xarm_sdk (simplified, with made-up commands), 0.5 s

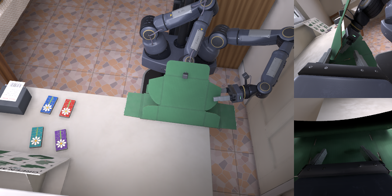R 486 14 778, 82 0 -57, 0 -100 0, 110. L 448 168 848, 11 -96 -25, -88 2 -48, 70. Base. Camera 1166 -135 1790, -57 -2 -82, -12 99 5
right.set_servo_cartesian([485.9, 14.0, 777.7, -180.0, -55.4, 0.0])
right.set_gripper_position(850)
left.set_servo_cartesian([448.3, 167.8, 847.7, -117.8, -57.2, -149.4])
left.set_gripper_position(542)
base.move(0.0, 0.0, 0.0)

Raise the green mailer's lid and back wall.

right.set_servo_cartesian([485.5, 13.6, 770.4, -180.0, -54.3, 0.1])
left.set_servo_cartesian([440.9, 168.7, 835.2, -117.0, -52.4, -150.0])
left.set_gripper_position(541)
